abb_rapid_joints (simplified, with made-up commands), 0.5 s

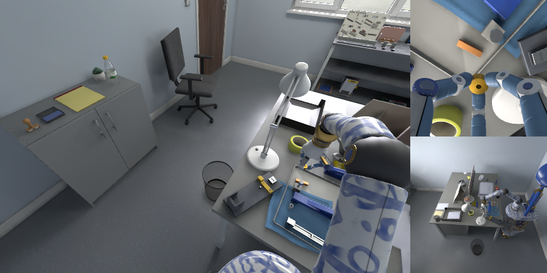R joints -6 45 0 76 -1 59 -89, 619 50 120, 0 -2 -100, -9 100 -2, 17, tips 0 -17 146, 15 9 145, -14 8 145. Torso joints 478. Base. Head 31 46. Camera 9 193 763, 59 36 -72, 52 -85 0
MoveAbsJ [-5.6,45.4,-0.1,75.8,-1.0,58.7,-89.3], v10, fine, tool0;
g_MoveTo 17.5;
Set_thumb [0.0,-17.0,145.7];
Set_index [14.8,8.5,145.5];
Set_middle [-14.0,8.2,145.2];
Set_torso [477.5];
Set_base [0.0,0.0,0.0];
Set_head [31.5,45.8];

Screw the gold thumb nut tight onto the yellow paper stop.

MoveAbsJ [-5.5,36.8,7.7,92.0,-7.3,52.0,-116.9], v150, fine, tool0;
g_MoveTo 2.9;
Set_thumb [0.0,-1.0,137.8];
Set_index [-4.4,-3.2,133.5];
Set_middle [4.6,-2.7,134.2];
Set_base [0.1,0.0,0.0];
